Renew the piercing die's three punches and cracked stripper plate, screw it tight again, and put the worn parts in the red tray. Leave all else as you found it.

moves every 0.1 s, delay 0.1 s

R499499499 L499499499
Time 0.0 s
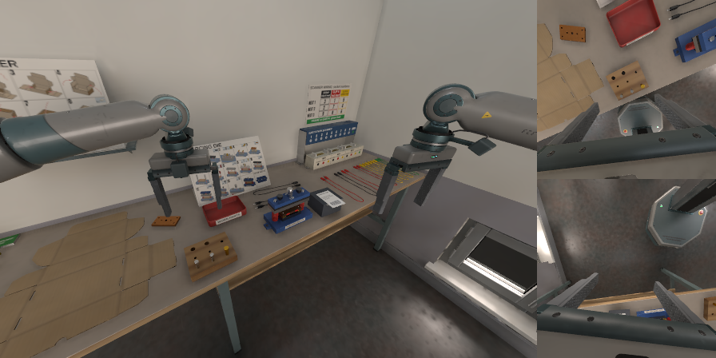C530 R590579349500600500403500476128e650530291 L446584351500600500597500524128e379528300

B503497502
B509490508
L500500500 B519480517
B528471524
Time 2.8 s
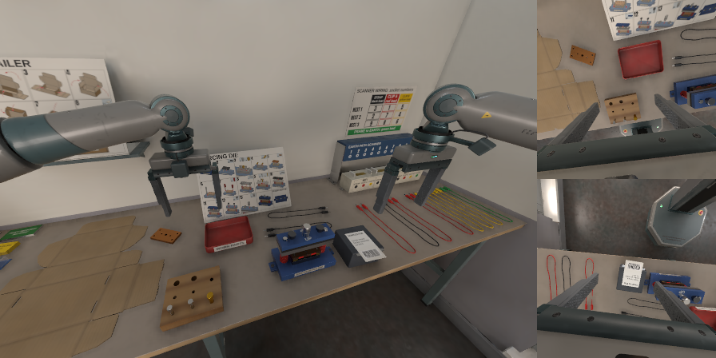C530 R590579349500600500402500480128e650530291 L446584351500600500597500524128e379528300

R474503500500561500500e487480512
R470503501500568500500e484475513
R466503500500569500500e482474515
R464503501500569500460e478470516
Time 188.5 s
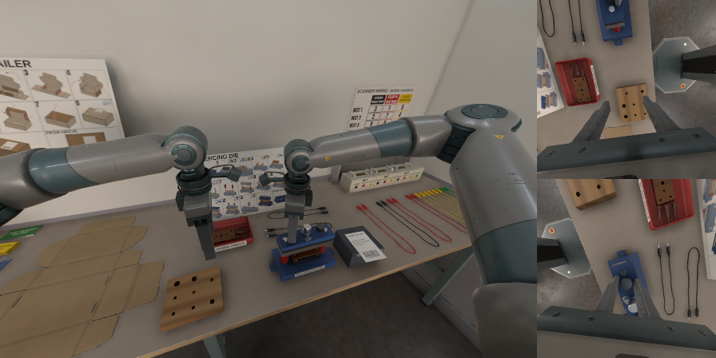C530 R518608350500600500495500600034e601525338 L461596332500600500529500404076e381540304

R500499499500425500500
R500499498500425499500e500512504
R500499499500425499500
R500499498500424499500e500509503
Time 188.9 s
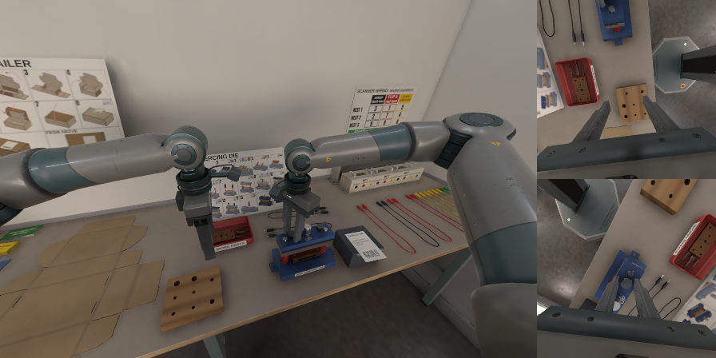C530 R518608350500600501422500563034e601529339 L461596332500600500529500404076e381540304

R500499499500424500500
R499499499500425500500
R500500499500425500500e499511503
R500499499500425499500
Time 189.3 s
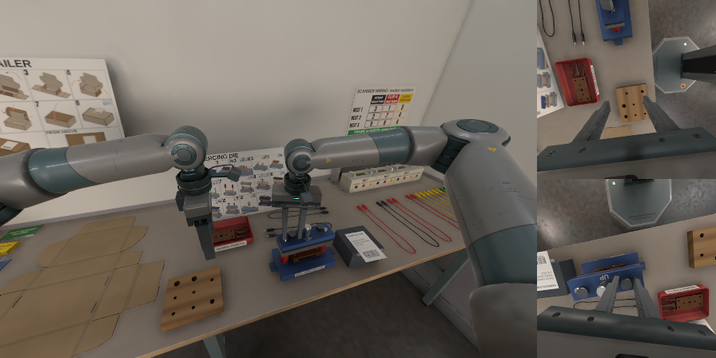C530 R518608350500600500401500485034e602532340 L461596332500600500529500404076e381540304

R500499499500424499500
R499499499500428500500e498510503
R500499499500448500500
R500499499500474500466
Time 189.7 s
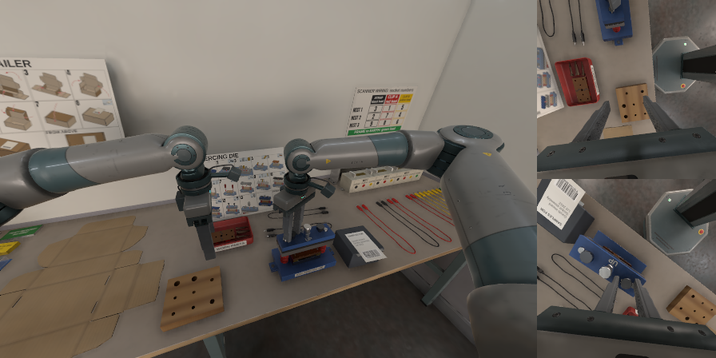C530 R518608350500600500440500420034e602535340 L461596332500600500529500404076e381540304

R500500498500511500500
R500500498500542500500e497495500
R499500498500562500500
R499500498500571500500
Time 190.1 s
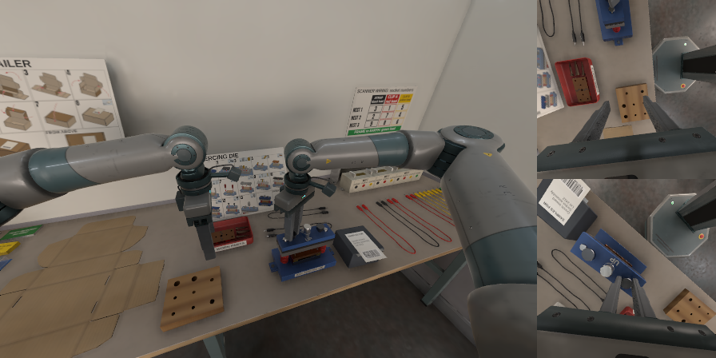C530 R518608350500600500420500439024e602534340 L461596332500600500529500404076e381540304

R499500498500574500500e497491499
R500500498500575500500
R500500498500576500500
R499500498500576500500e497491499
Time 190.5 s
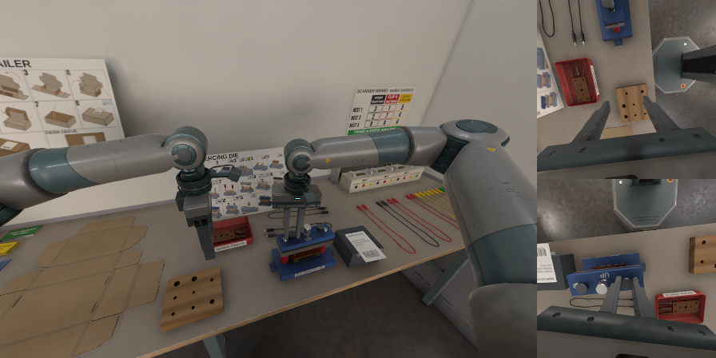C530 R518608350500600500401500517024e602531339 L461596332500600500529500404076e381540304

R499500498500576500500
R499500498500575500500e497487498
R499500498500575500500
R499500498500575500500
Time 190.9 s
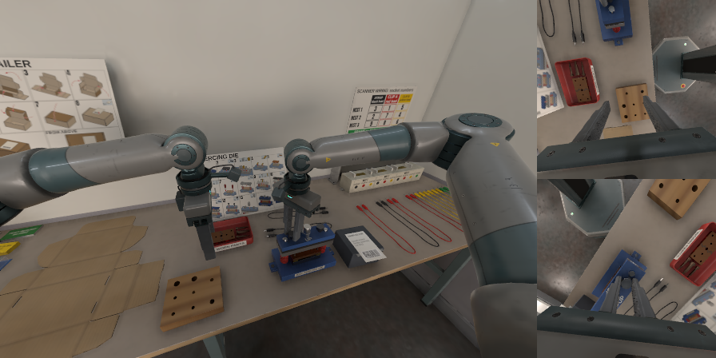C530 R518608350500600500447500585024e601527339 L461596332500600500529500404076e381540304

R499500498500576500500e497489498
R499500498500576500500
R499500498500576500500
R499500499500575500500e495489498
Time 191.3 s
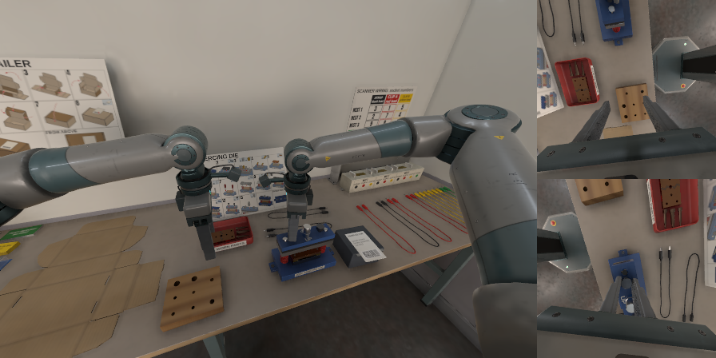C530 R518608350500600500527500596024e600524338 L461596332500600500529500404076e381540305

R499500499500575500500
R499500499500575500500
R499500499500576500500e494488498
R499500499500576500500
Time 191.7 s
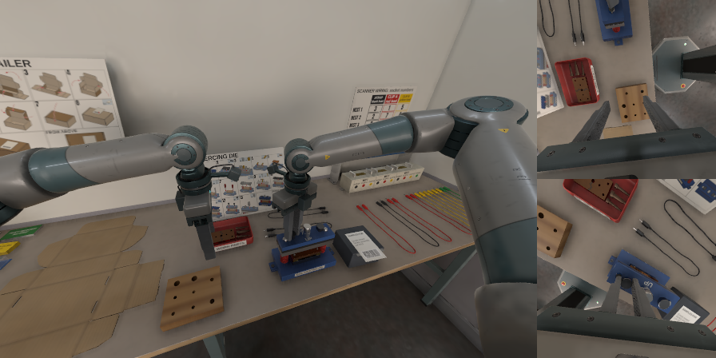C530 R518608350500600500589500545024e599520337 L461596332500600500529500404076e381540305

R499500499501576500500e493484497
R499500499501575500500
R499500499500575500500e492484496
R500500499500576500500
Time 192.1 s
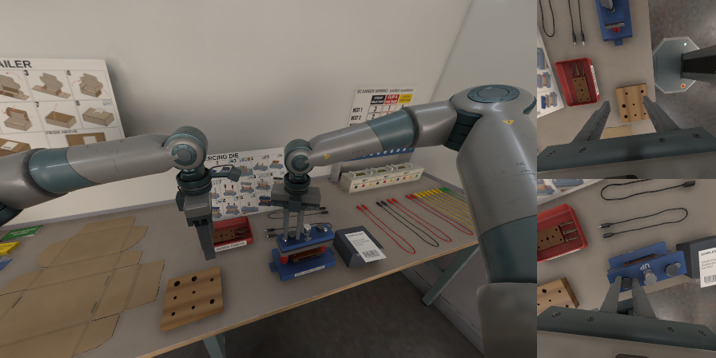C530 R518609350500600500589500454024e597515335 L461596332500600500529500404076e381540305

R500500499500576500500
R500500499500572500500
R500500499500552500500
R500500499500530500500e494491498
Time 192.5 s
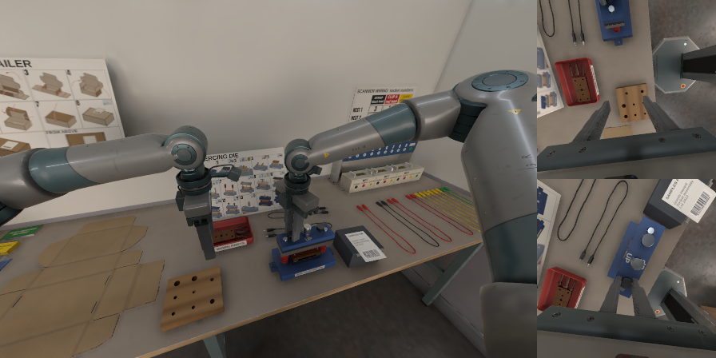C530 R518608350500600500541500409024e596510334 L461596332500600500529500404076e381540305

hold
hold
hold
hold
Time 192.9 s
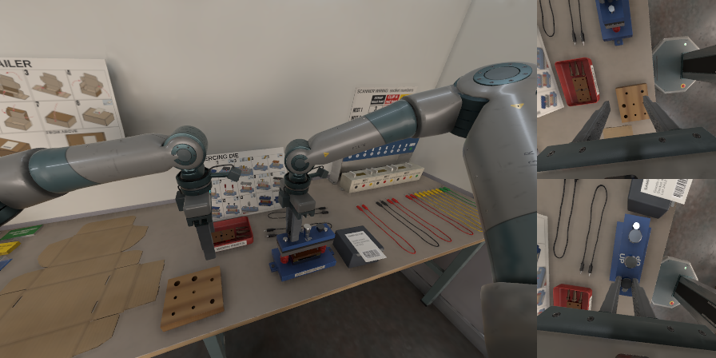C530 R518608350500600500531500405024e595508333 L461596332500600500529500404076e381540305

R500500499500477500511
R500500498500453500500
R500500499500434500500
R500499499500427500500
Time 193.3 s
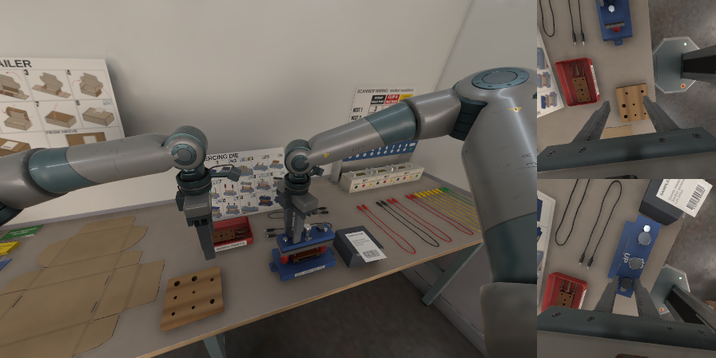C530 R518609350500600500564500423035e596512334 L461596332500600500529500404076e381540305

R500499499500426500500e504517506
R499499499500425500500
R499499499501425500500
R499499499500425500500e505514505
